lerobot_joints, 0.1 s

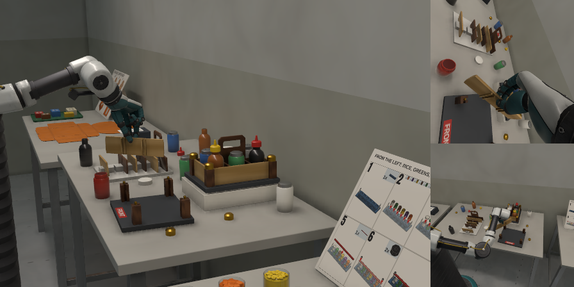R joints 17 59 92 80 -72 -53, 487 -486 1064, 21 -15 -97, 64 77 2, 0, tips 15 40 124, 24 55 125, 6 54 125, -10 40 61, -19 36 59. Torso joints 457. Base. Camera 120 -2156 1431, 35 91 -23, 93 -36 -2
{"j1.pos": 17.0, "j2.pos": 59.5, "j3.pos": 91.8, "j4.pos": 79.9, "j5.pos": -72.2, "j6.pos": -53.5, "grip.pos": 0, "thumb_x.pos": 14.9, "thumb_y.pos": 40.0, "thumb_z.pos": 124.4, "index_x.pos": 24.0, "index_y.pos": 55.1, "index_z.pos": 125.3, "middle_x.pos": 5.7, "middle_y.pos": 54.3, "middle_z.pos": 125.4, "ring_x.pos": -9.8, "ring_y.pos": 40.1, "ring_z.pos": 61.1, "little_x.pos": -19.5, "little_y.pos": 35.8, "little_z.pos": 58.8, "t1.pos": 457.0, "forward.pos": 0.0, "left.pos": 0.0, "turn_left.pos": 0.0}

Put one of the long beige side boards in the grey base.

{"j1.pos": 19.4, "j2.pos": 54.9, "j3.pos": 88.6, "j4.pos": 69.5, "j5.pos": -70.3, "j6.pos": -45.4, "grip.pos": 0, "thumb_x.pos": 17.5, "thumb_y.pos": 61.9, "thumb_z.pos": 115.6, "index_x.pos": 21.7, "index_y.pos": 45.2, "index_z.pos": 121.5, "middle_x.pos": 5.2, "middle_y.pos": 43.5, "middle_z.pos": 119.6, "ring_x.pos": -9.9, "ring_y.pos": 40.2, "ring_z.pos": 60.5, "little_x.pos": -18.9, "little_y.pos": 36.5, "little_z.pos": 58.8, "t1.pos": 457.0, "forward.pos": 0.0, "left.pos": 0.0, "turn_left.pos": 0.0}
